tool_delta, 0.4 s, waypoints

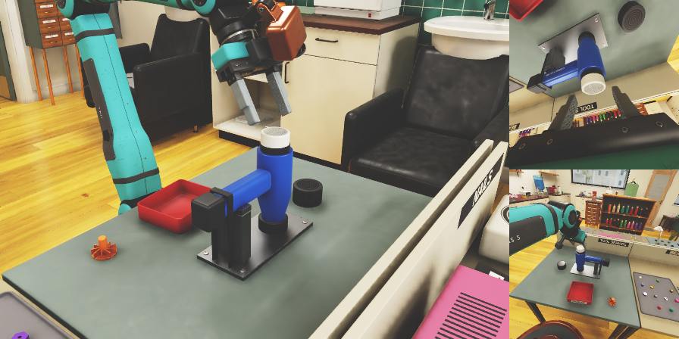R 25 254 766, 37 83 -42, 74 0 67, 64. Camera 477, 0 42 91, 100 -1 0

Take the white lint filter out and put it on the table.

R504500534500500500499
